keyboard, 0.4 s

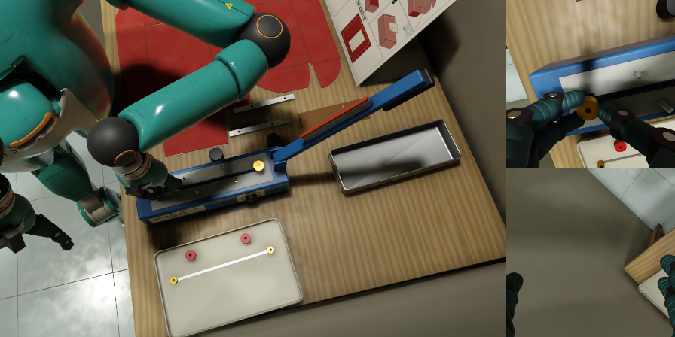R -360 544 50, -23 88 -42, 52 48 71, 126, tips 0 -75 146, 12 74 147, -12 74 147. L -224 734 225, 0 100 -1, 100 0 -4, 10, tips 0 14 143, 12 -14 145, -12 -12 146. Base. Camera 829, -4 94 34, 100 5 0

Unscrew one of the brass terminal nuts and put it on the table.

L> a1 w1 q24 j1 x1 thumb 0 16 8 index 0 -13 5 middle 0 -17 7
